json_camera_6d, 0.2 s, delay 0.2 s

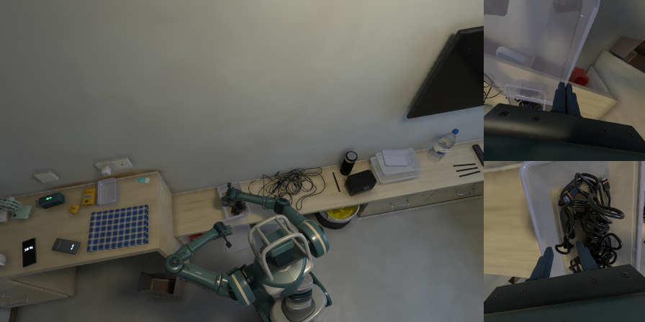R -84 278 2083, -11 40 91, 94 -27 23, 44. L -107 429 1853, 3 37 93, -95 28 -9, 1. Base. Camera 1998, -7 -50 -86
{"right": {"position": [-0.084, 0.278, 2.083], "rotation": [-0.335, -0.878, 0.342, 0.935, -0.265, 0.234], "gripper": 0.044}, "left": {"position": [-0.107, 0.429, 1.853], "rotation": [0.297, 0.883, -0.364, -0.955, 0.285, -0.087], "gripper": 0.001}, "base": [0.000, 0.000, 0.000]}

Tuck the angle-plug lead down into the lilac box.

{"right": {"position": [-0.087, 0.286, 2.100], "rotation": [-0.335, -0.878, 0.341, 0.935, -0.266, 0.235], "gripper": 0.000}, "left": {"position": [-0.107, 0.429, 1.852], "rotation": [0.297, 0.883, -0.364, -0.955, 0.285, -0.086], "gripper": 0.000}, "base": [0.000, 0.000, 0.000]}
